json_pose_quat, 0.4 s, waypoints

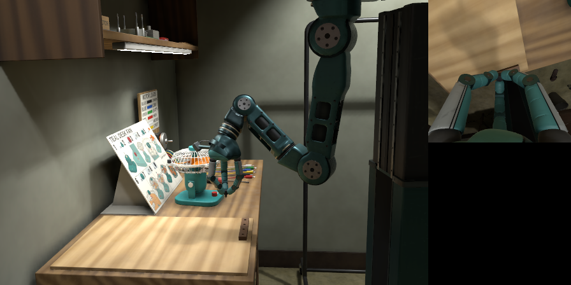R 361 -80 129, 0 1 -100, -84 -53 -1, 9, tips 0 -12 152, 10 6 152, -12 7 152. Base. Camera 383 1102 495, 1 -98 -19, -100 0 -3
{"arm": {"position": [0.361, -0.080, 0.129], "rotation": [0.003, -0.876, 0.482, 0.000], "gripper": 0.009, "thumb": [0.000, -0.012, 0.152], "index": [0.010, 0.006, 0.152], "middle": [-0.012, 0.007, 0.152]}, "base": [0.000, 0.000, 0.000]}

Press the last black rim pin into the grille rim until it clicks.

{"arm": {"position": [0.404, -0.206, 0.179], "rotation": [-0.001, -0.757, 0.654, -0.002], "gripper": 0.000, "thumb": [0.000, -0.005, 0.148], "index": [0.000, 0.000, 0.147], "middle": [-0.002, 0.001, 0.146]}}
